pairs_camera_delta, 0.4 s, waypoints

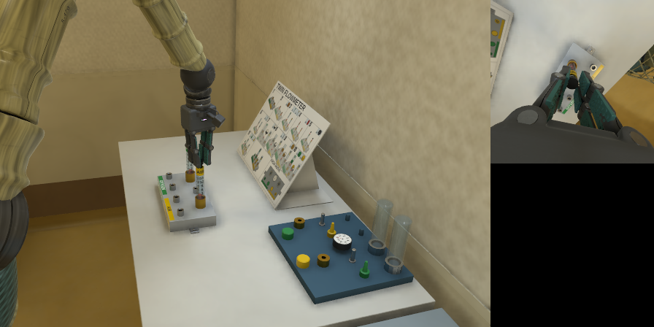R -124 -17 1249, -2 89 45, -84 23 -50, 19. Base. Camera 743, 3 -89 -45

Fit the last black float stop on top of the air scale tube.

position x=+0 y=+9 z=+5 rotation rx=+0.1 ry=-0.2 rz=+0.1 grip=-4 | base forward=+0 left=+0 turn_left=+0.0
